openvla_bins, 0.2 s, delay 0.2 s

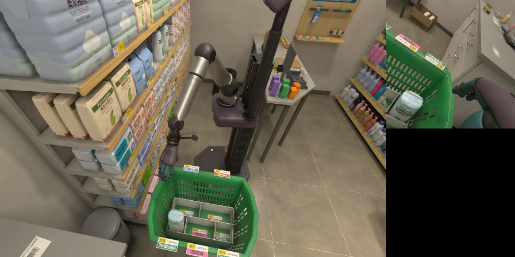R -101 206 910, -3 74 67, -26 64 -72, 96, tips 15 -17 121, 21 109 123, 4 112 122, -13 113 119, -28 109 99. Base. Camera 1702, 2 -72 -69

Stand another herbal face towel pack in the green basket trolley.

122 92 147 128 138 137 255 127 127 127 128 130 126 128 130 126 128 129 127 128 129 128 128 128 128
